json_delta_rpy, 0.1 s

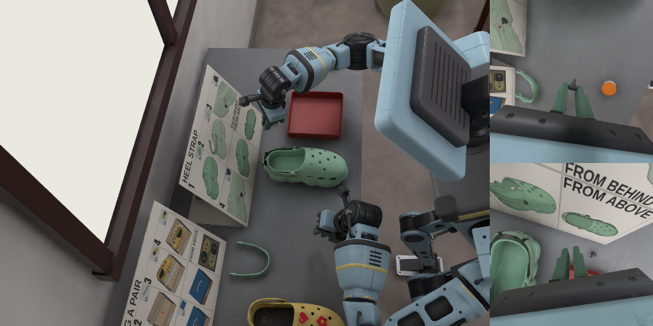R 595 -305 98, 21 0 -98, 41 -91 9, 9. L 440 56 66, 48 -16 -86, -86 11 -50, 15. Base. Camera 475 583 1341, 13 -51 -85, -99 -3 -13

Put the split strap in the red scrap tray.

{"right": {"position": {"x": 1.8, "y": 14.8, "z": 4.8}, "rotation": {"roll": -0.5, "pitch": 1.1, "yaw": 6.0}, "grip": 0.09}, "left": {"grip": 0.00}}
